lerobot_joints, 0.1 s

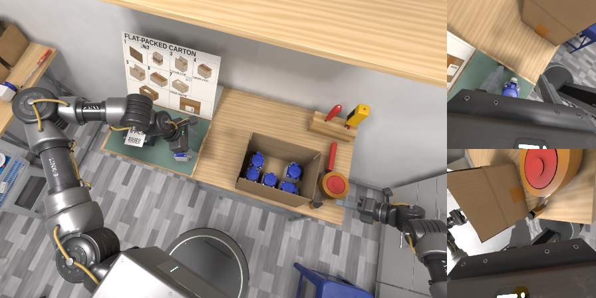R joints 96 46 -127 75 -26 55 -46, 575 -294 128, -9 76 -64, 7 -64 -77, 0. L joints 104 60 -108 124 -54 -1 -83, 484 274 177, 25 -38 -89, -83 -56 1, 72. Torso joints 761. Base. Camera 256 17 1046, 29 17 -94, 51 -86 1
{"right_j1.pos": 95.8, "right_j2.pos": 46.1, "right_j3.pos": -127.1, "right_j4.pos": 74.7, "right_j5.pos": -25.8, "right_j6.pos": 55.1, "right_j7.pos": -45.6, "right_grip.pos": 0, "left_j1.pos": 103.6, "left_j2.pos": 59.9, "left_j3.pos": -108.4, "left_j4.pos": 124.0, "left_j5.pos": -54.0, "left_j6.pos": -1.3, "left_j7.pos": -82.5, "left_grip.pos": 66, "t1.pos": 761.5, "forward.pos": 0.0, "left.pos": 0.0, "turn_left.pos": 0.0}

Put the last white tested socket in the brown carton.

{"right_j1.pos": 96.4, "right_j2.pos": 46.3, "right_j3.pos": -127.2, "right_j4.pos": 75.0, "right_j5.pos": -26.2, "right_j6.pos": 55.3, "right_j7.pos": -45.4, "right_grip.pos": 0, "left_j1.pos": 103.6, "left_j2.pos": 64.7, "left_j3.pos": -113.4, "left_j4.pos": 122.3, "left_j5.pos": -51.1, "left_j6.pos": 0.8, "left_j7.pos": -94.3, "left_grip.pos": 66, "t1.pos": 756.2, "forward.pos": -0.2, "left.pos": 0.0, "turn_left.pos": 0.0}
